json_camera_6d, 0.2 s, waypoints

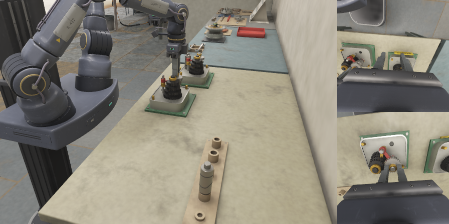R 31 -165 1059, 1 87 49, 29 -47 83, 23. L -44 -342 1211, 0 87 49, 29 -46 84, 41. Base. Camera 1358, 0 -87 -49
{"right": {"position": [0.031, -0.165, 1.059], "rotation": [-0.957, -0.138, 0.255, 0.290, -0.472, 0.833], "gripper": 0.023}, "left": {"position": [-0.044, -0.342, 1.211], "rotation": [-0.956, -0.146, 0.255, 0.294, -0.464, 0.835], "gripper": 0.041}, "base": [0.000, 0.000, 0.000]}

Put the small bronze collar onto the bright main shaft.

{"right": {"position": [0.031, -0.164, 1.059], "rotation": [-0.957, -0.138, 0.256, 0.291, -0.472, 0.832], "gripper": 0.035}, "left": {"position": [-0.044, -0.342, 1.211], "rotation": [-0.956, -0.145, 0.256, 0.294, -0.465, 0.835], "gripper": 0.041}, "base": [0.000, 0.000, 0.000]}
